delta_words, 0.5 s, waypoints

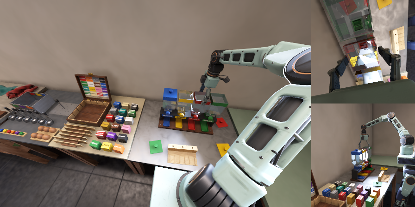R 323 503 521, 0 100 0, -15 0 -99, 106. Base. Camera 831, 0 74 68, 100 0 0

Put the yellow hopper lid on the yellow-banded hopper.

R right 2 up 35 near 4 tipaway 1 close 40
